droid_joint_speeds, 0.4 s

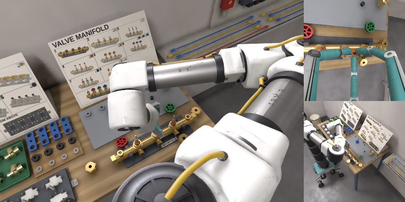R joints 75 72 -92 142 -130 96 -1, 345 -322 145, 32 -33 -89, -36 -91 21, 11, tips 0 -13 199, 9 5 199, -11 5 199. Torso joints 511. Base. Camera 10 -193 769, 55 -20 -81, -38 -92 -3

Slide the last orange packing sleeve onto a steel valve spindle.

[-0.07, -0.03, -0.05, 0.01, -0.16, 0.00, 0.07, 1.00, 0.000, 0.000, 0.000, 0.000, 0.000, 0.000, 0.000, 0.000, 0.000, 0.000, 0.000, 0.000, 0.000]
